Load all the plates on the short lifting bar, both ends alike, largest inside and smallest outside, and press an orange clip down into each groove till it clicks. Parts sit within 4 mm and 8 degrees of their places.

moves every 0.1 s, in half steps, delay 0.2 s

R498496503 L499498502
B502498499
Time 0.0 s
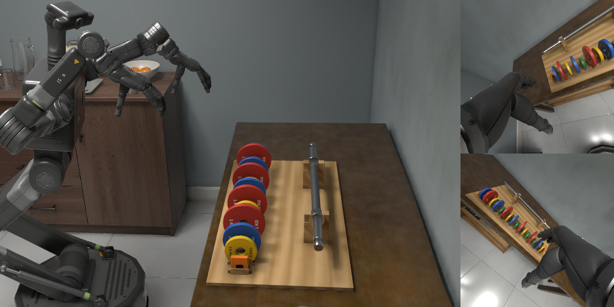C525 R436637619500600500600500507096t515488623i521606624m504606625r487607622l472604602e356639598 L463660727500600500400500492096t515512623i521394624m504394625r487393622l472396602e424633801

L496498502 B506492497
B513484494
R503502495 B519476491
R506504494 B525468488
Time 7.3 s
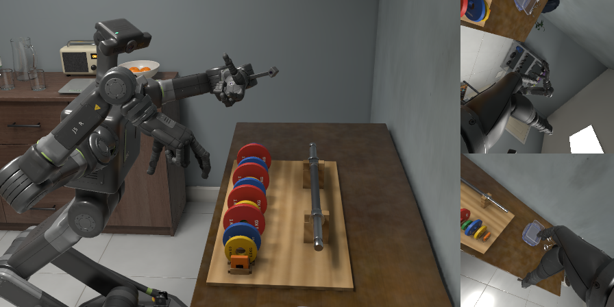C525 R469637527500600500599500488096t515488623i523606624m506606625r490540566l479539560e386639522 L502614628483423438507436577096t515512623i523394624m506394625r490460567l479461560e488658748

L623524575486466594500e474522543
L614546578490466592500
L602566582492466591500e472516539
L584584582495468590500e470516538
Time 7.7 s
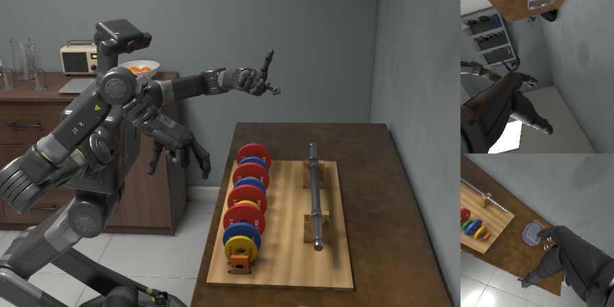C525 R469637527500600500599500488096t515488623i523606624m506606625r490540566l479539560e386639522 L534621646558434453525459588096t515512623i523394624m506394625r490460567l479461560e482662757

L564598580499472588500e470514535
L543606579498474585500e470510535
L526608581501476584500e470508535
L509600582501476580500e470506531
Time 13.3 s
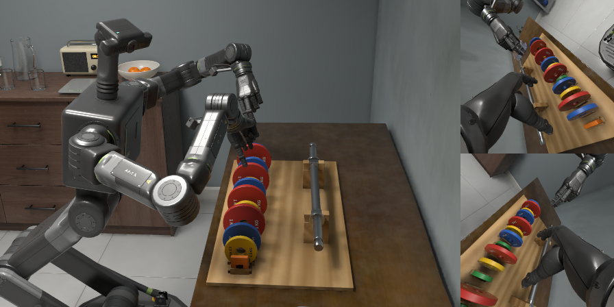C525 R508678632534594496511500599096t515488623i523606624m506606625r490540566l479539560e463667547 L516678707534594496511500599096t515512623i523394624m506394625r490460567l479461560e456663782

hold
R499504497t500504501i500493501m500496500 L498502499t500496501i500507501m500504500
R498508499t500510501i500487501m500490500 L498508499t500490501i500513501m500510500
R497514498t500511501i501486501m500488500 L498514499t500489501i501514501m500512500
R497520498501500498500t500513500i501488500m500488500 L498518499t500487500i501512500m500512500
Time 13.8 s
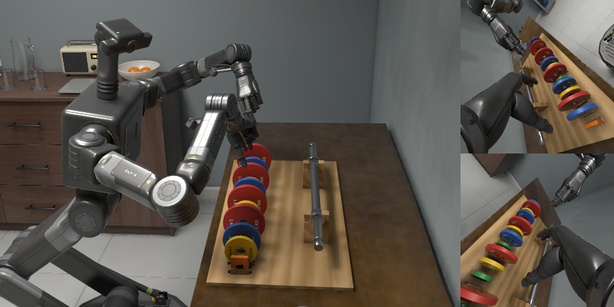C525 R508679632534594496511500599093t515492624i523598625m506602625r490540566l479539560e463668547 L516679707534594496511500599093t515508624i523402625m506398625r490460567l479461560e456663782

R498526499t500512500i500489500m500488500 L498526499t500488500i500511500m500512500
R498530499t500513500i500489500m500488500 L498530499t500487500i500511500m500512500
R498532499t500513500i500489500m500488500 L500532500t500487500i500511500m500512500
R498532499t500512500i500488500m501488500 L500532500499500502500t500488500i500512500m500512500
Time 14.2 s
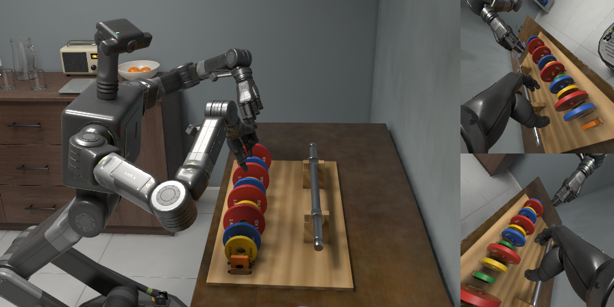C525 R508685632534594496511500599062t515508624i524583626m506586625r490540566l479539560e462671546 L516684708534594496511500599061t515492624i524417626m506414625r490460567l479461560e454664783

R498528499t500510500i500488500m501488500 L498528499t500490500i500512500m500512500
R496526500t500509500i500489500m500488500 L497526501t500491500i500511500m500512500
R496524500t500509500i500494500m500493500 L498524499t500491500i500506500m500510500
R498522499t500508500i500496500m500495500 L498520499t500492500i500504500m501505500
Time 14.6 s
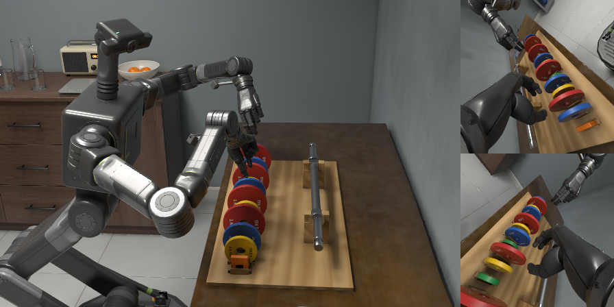C525 R508692632534594496511500599033t515521624i524568626m507571625r490540566l479539560e460675546 L516691708533594496511501599033t515479624i524432626m506429625r490460567l479461560e452666784

R498518499t500503500m500496500 L498516499t500497500m501503500
R498514499m500499500 L498514499m500501500
R498512499t500507498i499496498m500496498r500500499l500500499 L498512499t500495499i499504499m500504499r500500498l500500499
R499510497t500502500i500500499m500499500r500501500 L498510499t500498500i500500499m500501500r500500499
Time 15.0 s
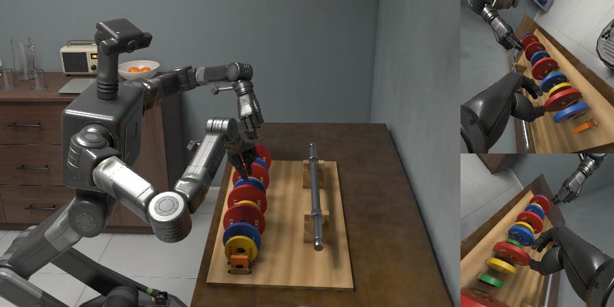C525 R508696632534594496511500599023t515527624i524564626m506565625r490540566l479539560e459677545 L516696708533594496511501599022t515473624i524436626m507435625r490460567l479461560e451667784

R498506496i500501500r500501500 L498506499i500499500
R497502498r500500501 L497502498r500500501
Lm500499500
hold
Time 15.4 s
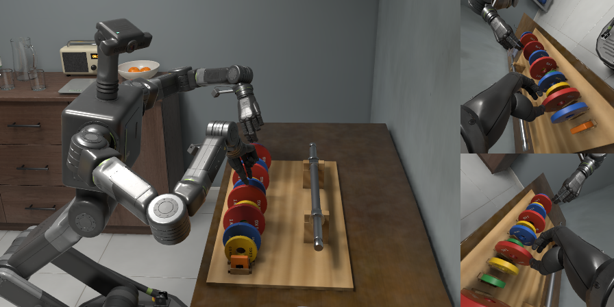C525 R508698632534594496511500599020t515530624i524564625m506564625r490541566l479539559e459678545 L516698708533594496511501599020t515470624i524436625m507436625r490460566l479461559e451667784

R498498499
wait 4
L497494498
hold
hold
hold
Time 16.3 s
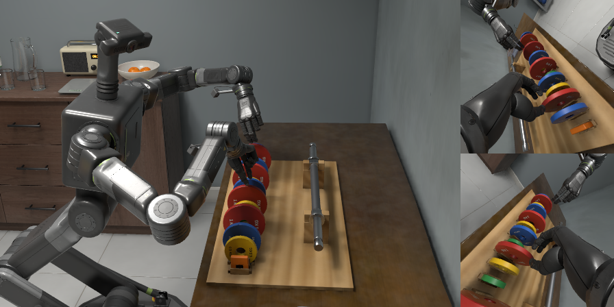C525 R508698632534594496511500599020t515529624i524564625m506564625r490540567l479539559e459678545 L516697708533594496511501599020t515471624i524436626m507436625r490460566l479461559e451667784

R500514500 L499514497
R500528500 L499530497501498498500
R500538500 L498540496
R498536499 L498538496
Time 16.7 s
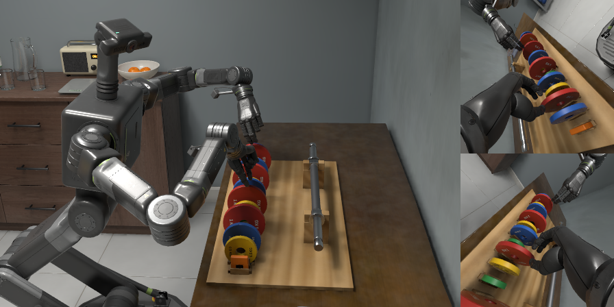C525 R508701633534594496511500599020t515529624i524564625m506564625r490540567l479539559e458680545 L516701708534594496511500599020t515471624i524436626m507436625r490460566l479461559e450668784

R497530498 L498530499
R498518499 L498520499
R498508499 L498508499
hold
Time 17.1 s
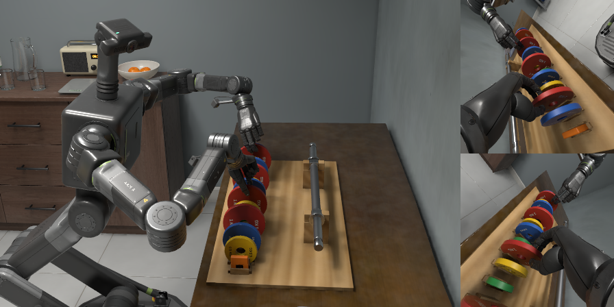C525 R508708632534594496511500599020t515529624i524564625m506564625r490540567l479539559e456684545 L516708708534594496510500599020t515471624i524436626m507436625r490460566l479461559e449670785

hold
Rt500503500i500498500m500497500 Lt500497500i500503500m500503500
Rt500506500i500495500m500495500 Lt500495500i500505500m500505500
Rm500495500 Lt500495500i500506500m500505500
Rt500505500i500495500m500494500 Lt500495500i500506500m500505500
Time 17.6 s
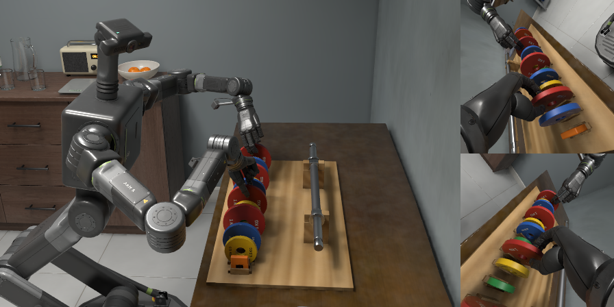C525 R508708633534594496511500599015t515532625i524562625m506562626r490540567l479539559e456684545 L516708708534594496511500599015t515468624i524438626m507438625r490460566l479461559e449670785

Rt500500499i500495500m500494500 Lt500500499i500506500m500505500
Ri500495500m500499500 Lt500501500i500503500m500505500
Rt501513496i499495498m499494497r500500499 Lt502476491i498511495m499510495r500500499l500500499
Rt504537483i497486493m499485491r500500497l500500498 Lt506455475i495520489m498518488r500500497l500500498
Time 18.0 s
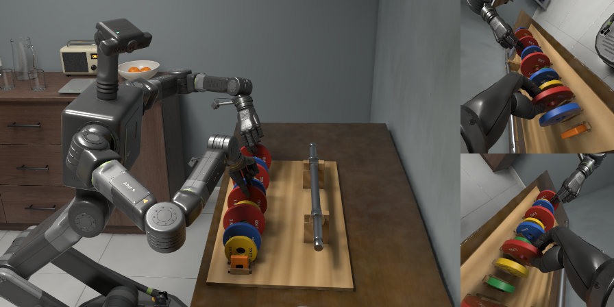C525 R508708633534594496511500599011t515532624i524557626m507557626r490540567l479539559e456684545 L516708707534594496511500599010t515469625i524443626m507443626r490460566l479461559e449670785

Rt508552467i495476487m498475484 Lt510443458i494528483m498525481l501500497
Rt510554460i494472484m497472481r500500497l501500497 Lt510446460i492528484r500500497
Rr500500497 Lm497526482r500500497l501499497
Rr500500497l501501498 Li493529483r500500497
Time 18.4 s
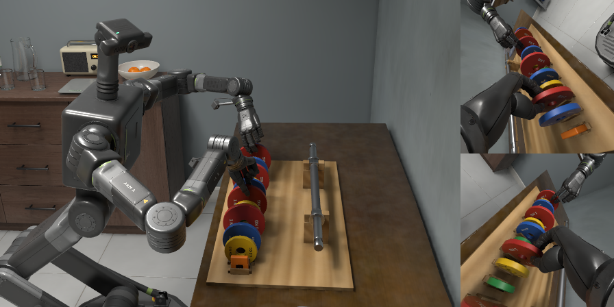C525 R508708633534594496511500599006t515537624i523557625m507557625r490540564l479539557e456684545 L516708707534594496510500599006t515464624i524444625m506444625r490460563l479461557e449670785

R498494499r500500497l500501498 L498494499r500500497l500500498
R498482499i494471484r500500497l500500498 L497486498r500500497l500500498
R498464499m497471480l500500498 L497476498
R499440497t509552461r500501497l500501498 L498456496
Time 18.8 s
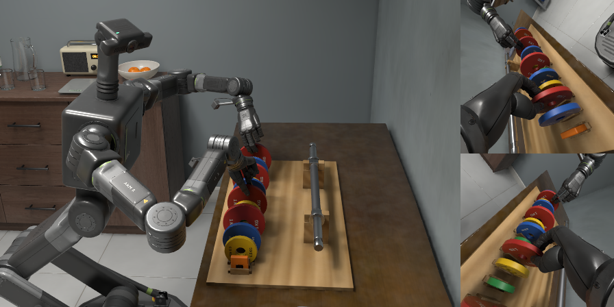C525 R508708633533594496511500599006t516537624i524557625m507557625r490540560l479540554e457684545 L516708708533594496511500599006t515464624i524444625m506444625r491460560l479461554e449670785

R502424497 L497442498r499499498l500499498
R518410490 L501440498
R535410481i494471483r499501499l500501499e523452509 L511446497
R542426469e514460504 L530442497i493530483r500499499l500499499
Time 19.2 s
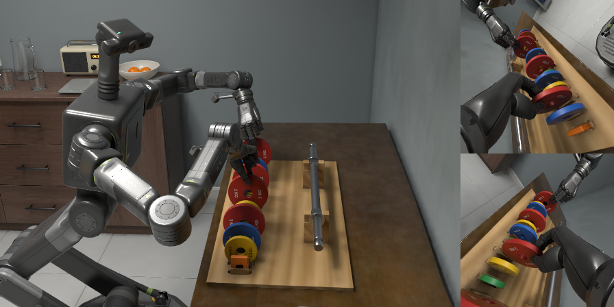C525 R510694632534594496511500599006t516537624i524557625m507557625r490541557l479541552e460677546 L517699708534594496511500599006t516464624i524443625m506444625r490459557l479460552e451668784

R541446455e502472497 L547444495
R539462430r500501499l500500499e489482484 L557450494
R538468409e479490476 L559458498r500498499
R532478396e472494469 L557466506
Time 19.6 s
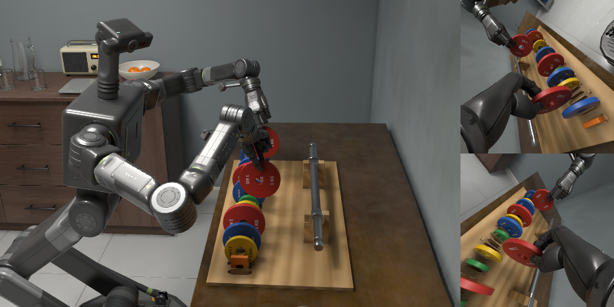C525 R520683622534594496511500599006t516537624i524557625m507557625r490542557l478542551e461670545 L527690707534594496511500599006t516464624i524443625m506444625r490459556l478459551e460668779

R527484393e469494470 L550474514
R519494390e466498471 L542486527
R512502391e465502472 L541494541
R508510389e464504474 L542502555500500500500
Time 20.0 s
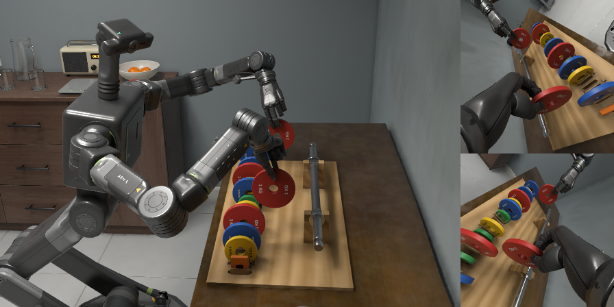C525 R527681599534594497511499599006t516537624i524557625m507557625r490542556l478542551e454670538 L539686710534594496511500599006t516464624i524443625m506444625r490457556l478459551e467667774

R510510390e470504480 L542508562
R509510391e477500484 L540512561
R509512396e484498488 L539514551
R513512403e495496497 L543514537
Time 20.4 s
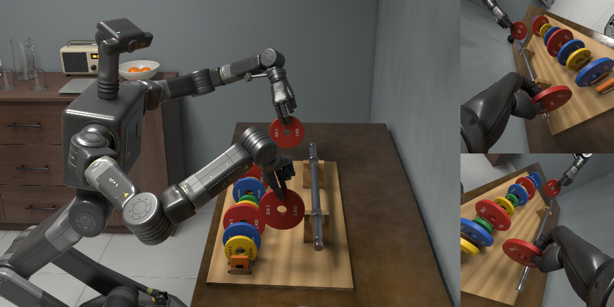C525 R530685575534594497511500599006t516537624i524557625m507557625r490542556l478542551e447670533 L548689723533594496511501599006t516464624i524443625m506444625r490457556l478459551e469668772

R519516414e509494505 L547520526
R531524437 L553524513
R543532456 L554526504
R554536472 L548522498
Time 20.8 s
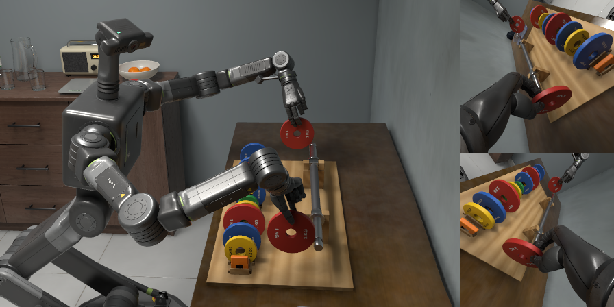C525 R535691557534594497511499599006t516537624i524557625m507557625r490542556l478542551e447670533 L560695729533594496511501599006t516464624i524443625m506444625r490457556l478459551e476668765

R557536483t508552462r500501500 L540518496
R548530498 L525510489t508448461i493531482
R535520507 L512502484501500498500
R518504517 L501494482
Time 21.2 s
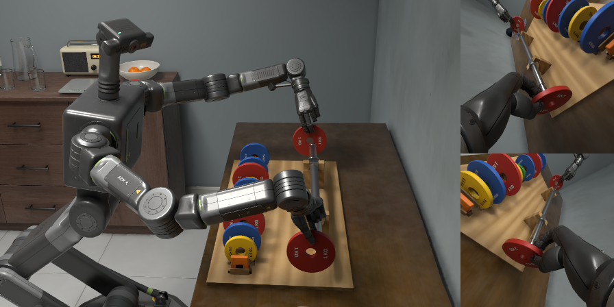C525 R548701552534594497511499599006t516537624i524557625m507557625r490543556l478542551e458670542 L569702728533594496511501599006t516464624i524443625m506444625r490457556l478459551e484667755

R504494521 L495490485
R497490517 L492490490
L493492496
hold
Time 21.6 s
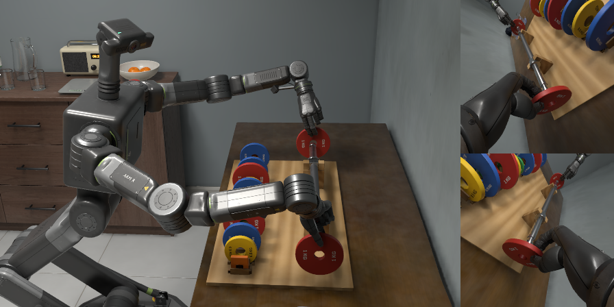C525 R551703555534594496511500599006t516537624i524557625m507557625r490543556l478542551e461670545 L570702725533594496511500599006t516464624i524443625m506444625r490457556l478459551e484668754

hold
hold
hold
R492488505 L491488499
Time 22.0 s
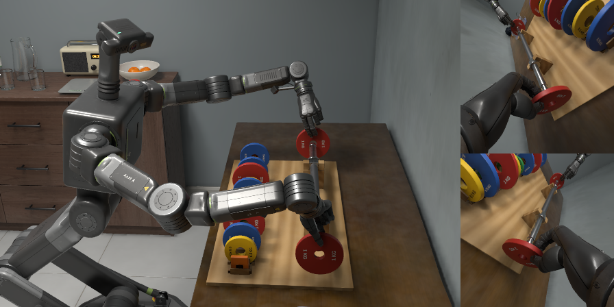C525 R551703556534594496511500599006t516537624i524557625m507557625r490543556l478542551e461670545 L570702725533594496511500599006t515464624i524443625m506444625r490457556l478459551e484668754

hold
hold
hold
R496490507501498498500 L494490494500504500500
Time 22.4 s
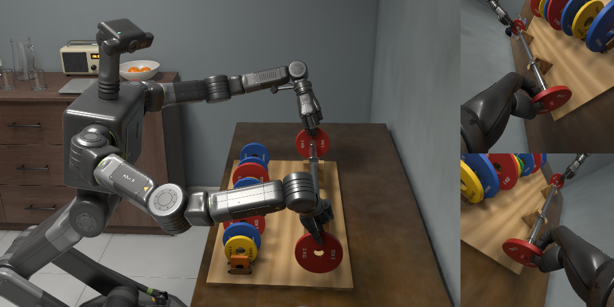C525 R551702556534594496511500599006t516537624i524557625m507557625r490543556l478542551e460670545 L570702725533594496511500599006t515464624i524443625m506444625r490457556l478459551e484668754

R496490514503494499500 L492490486500506500500
R498490520 L491490480
R498490522 L491492480498502499500
R497490528 L491490476e506498494
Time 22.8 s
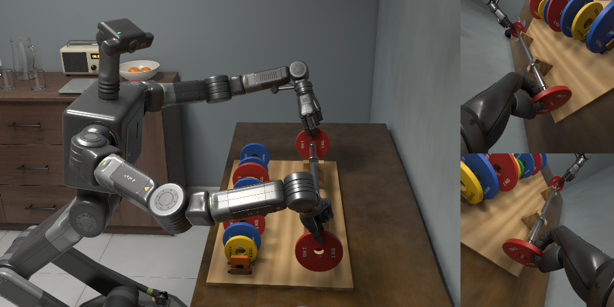C525 R551702558534594498509499600006t516537624i524557625m507557625r490543556l478542551e461671546 L569702723533594495514500599006t515464624i524443625m506444625r490457556l478459551e484668753

R498490531t507551463 L491490472e506496494
R498490534 L491490469e507500492
R498492531 L491490469e506502490
R498490531 L492490467e507502488
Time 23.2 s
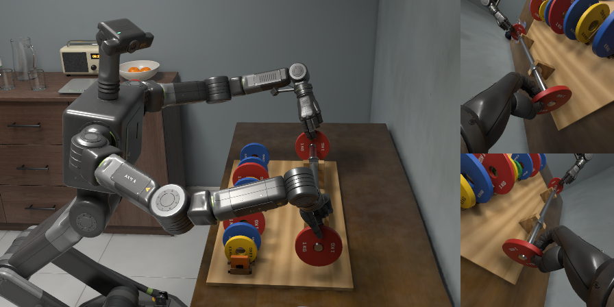C525 R552702565534594498509499600006t515537624i524557625m507557625r490543556l478542551e461672546 L569702717533594495514501599006t515464624i524443625m506444625r490457556l478459551e484669754

R498490534 L491490464e509500489
R501490545 L488492453e510502487
R503490558 L487490439e510504483
R503490569501498498500 L487490432e511504478
